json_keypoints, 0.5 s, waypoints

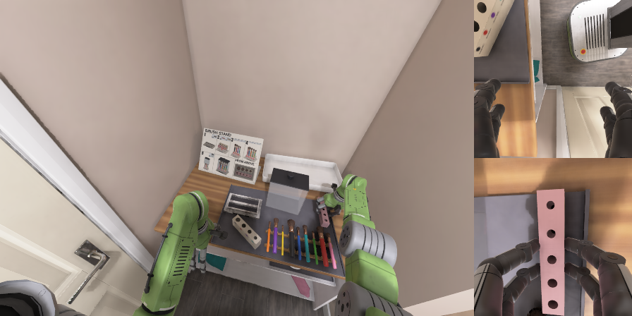R 630 -426 862, 17 10 -98, -17 -98 -13, 25, tips 18 -21 147, 18 20 147, -18 21 147, -18 -21 147. L 365 130 987, 3 -5 -100, -98 20 -4, 126, tips 18 74 147, 18 -74 147, -18 -74 147, -18 74 147. Base. Camera 119 4 1604, 78 5 -62, 6 -100 0
{"right": {"points": [609.5, -437.9, 979.2, 633.5, -403.9, 864.4, 626.0, -448.3, 858.7], "thumb": [18.4, -21.1, 146.7], "index": [18.4, 20.4, 146.8], "middle": [-18.4, 20.9, 146.9], "ring": [-18.4, -20.7, 146.6]}, "left": {"points": [361.9, 135.6, 1106.7, 294.0, 144.5, 984.0, 437.0, 115.1, 989.7], "thumb": [18.4, 74.0, 146.6], "index": [18.4, -74.1, 146.5], "middle": [-18.4, -74.1, 146.5], "ring": [-18.4, 74.1, 146.5]}, "base": [0.0, 0.0, 0.000]}

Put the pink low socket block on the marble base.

{"right": {"points": [591.8, -430.0, 1032.9, 614.7, -403.3, 917.2, 609.6, -433.1, 913.3], "thumb": [18.4, -2.7, 139.1], "index": [18.4, -5.7, 135.1], "middle": [-18.4, -5.1, 135.1], "ring": [-18.4, 3.7, 135.9]}, "left": {"points": [361.6, 136.2, 1106.7, 293.8, 145.0, 983.9, 436.8, 115.6, 989.8]}, "base": [0.4, 0.3, 0.000]}
